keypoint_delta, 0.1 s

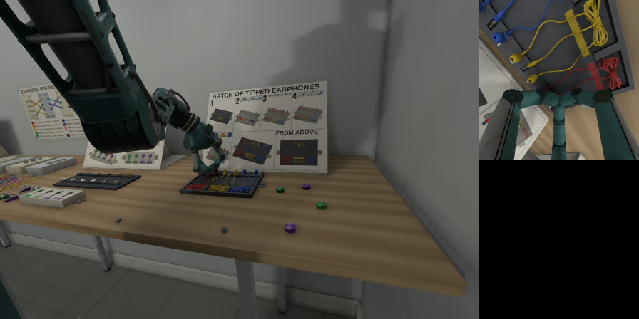R -124 229 638, 5 98 16, -98 8 -20, 1, tips 0 -9 136, 8 4 137, -8 5 136. Base. Camera 255, -3 30 95, 100 10 0

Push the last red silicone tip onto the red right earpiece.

R502470471541500495454504476t500476502i521512501m479512502 B500500500
